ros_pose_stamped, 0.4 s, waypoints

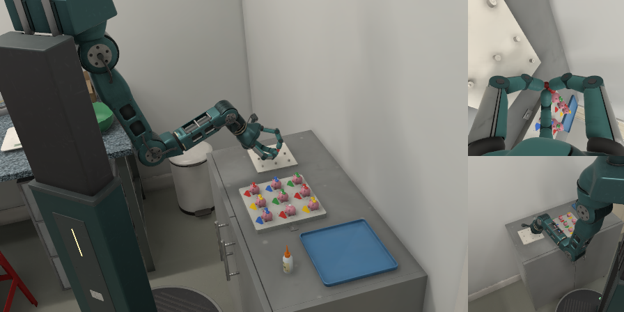R 448 -336 67, 27 -76 -59, -49 -64 60, 10, tips 0 -13 136, 13 7 137, -12 7 137. Base. Camera -816 -923 943, 72 44 -53, 46 -88 -11
pose: {position: {x: 0.4476, y: -0.3360, z: 0.0666}, orientation: {x: 0.874, y: -0.178, z: 0.231, w: 0.388}}
gripper: {position: 0.0105}
thumb: {thumb_x: 0.0000, thumb_y: -0.0126, thumb_z: 0.1364}
index: {index_x: 0.0125, index_y: 0.0072, index_z: 0.1370}
middle: {middle_x: -0.0117, middle_y: 0.0068, middle_z: 0.1366}
base: {forward: 0.0000, left: 0.0000, turn_left: 0.000}

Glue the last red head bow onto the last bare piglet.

pose: {position: {x: 0.4164, y: -0.3116, z: 0.0700}, orientation: {x: 0.835, y: 0.167, z: 0.197, w: 0.486}}
gripper: {position: 0.0000}
thumb: {thumb_x: 0.0000, thumb_y: -0.0124, thumb_z: 0.1365}
index: {index_x: 0.0087, index_y: 0.0053, index_z: 0.1348}
middle: {middle_x: -0.0087, middle_y: 0.0063, middle_z: 0.1346}
